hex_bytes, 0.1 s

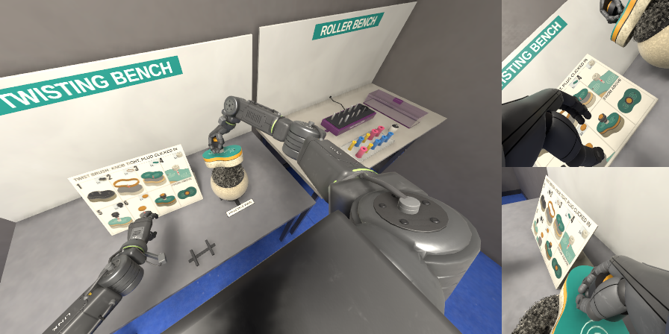R -140 517 485, 2 83 -55, -86 29 42, 3, tips 15 38 101, 17 53 103, 4 55 103, -10 61 100, -23 65 92. L -342 598 201, -17 90 40, 16 43 -89, 41, tips 12 -12 104, 20 -66 106, 5 -67 105, -8 -34 55, -18 -33 50. Base. Head -31 52. Camera 789, 0 79 61, 100 0 0

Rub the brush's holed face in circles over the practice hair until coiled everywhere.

8888218368097ED7EDFFA8008008008008008008008008008008008008008008008067FF7FE8008008007C0800800800800800800800800800800800800800800800800800800800800
